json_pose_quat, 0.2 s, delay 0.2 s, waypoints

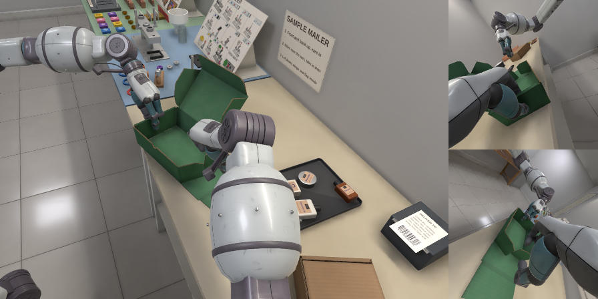R 688 -163 120, 30 13 -95, 2 99 14, 26, tips 24 26 133, 25 90 135, 9 54 93. L 697 133 50, 1 -26 -96, 0 96 -26, 0, tips 22 -50 153, 24 -76 155, 9 -55 81. Base. Camera 285 -591 690, 53 51 -68, 73 -68 6
{"right": {"position": [0.688, -0.163, 0.120], "rotation": [0.150, 0.021, 0.986, 0.068], "gripper": 0.026, "thumb": [0.024, 0.026, 0.133], "index": [0.025, 0.090, 0.135], "middle": [0.009, 0.054, 0.093]}, "left": {"position": [0.697, 0.133, 0.050], "rotation": [0.003, -0.001, 0.991, -0.132], "gripper": 0.000, "thumb": [0.022, -0.050, 0.153], "index": [0.024, -0.076, 0.155], "middle": [0.009, -0.055, 0.081]}, "base": [0.000, 0.000, 0.000]}

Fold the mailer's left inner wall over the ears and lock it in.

{"right": {"position": [0.688, -0.163, 0.119], "gripper": 0.027, "thumb": [0.024, 0.024, 0.134]}, "left": {"position": [0.697, 0.134, 0.028], "rotation": [0.002, -0.001, 0.991, -0.132], "thumb": [0.024, -0.070, 0.146], "index": [0.027, -0.056, 0.148], "middle": [0.009, -0.055, 0.080]}, "base": [0.000, 0.000, 0.001]}
